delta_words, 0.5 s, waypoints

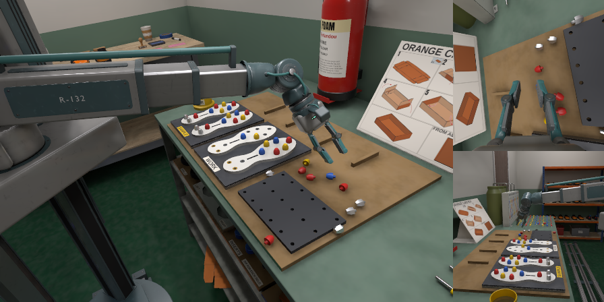R 219 423 599, 48 82 -32, -87 39 -31, 31. Base. Camera 525, -7 54 84, 99 12 0

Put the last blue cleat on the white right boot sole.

R left 9 down 11 away 9 tipnear 27 ccw 28 tipright 7 B500500500
